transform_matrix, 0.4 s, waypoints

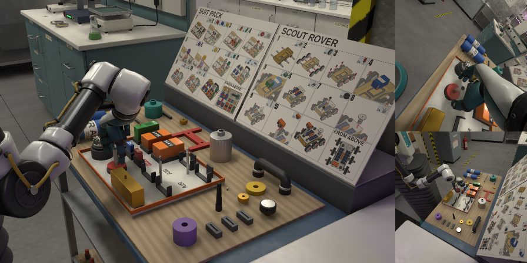R 424 -186 46, 3 -1 -100, 49 87 1, 59, tips 15 10 124, 24 84 126, 6 83 125, -10 40 66, -21 39 60. Base. Camera -321 -795 535, 81 41 -42, 45 -89 0
matrix: -0.869 0.494 0.034 0.424 0.493 0.870 -0.013 -0.186 -0.036 0.006 -0.999 0.046; gripper: 0.059; thumb: 0.015 0.010 0.124; index: 0.024 0.084 0.126; middle: 0.006 0.083 0.125; ring: -0.010 0.040 0.066; little: -0.021 0.039 0.060
base: 0.000 0.000 0.000

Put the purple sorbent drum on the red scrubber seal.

matrix: -0.949 0.314 0.027 0.398 0.314 0.950 -0.003 -0.232 -0.027 0.006 -1.000 0.095; index: 0.023 0.084 0.126; middle: 0.006 0.084 0.125; ring: -0.010 0.040 0.065
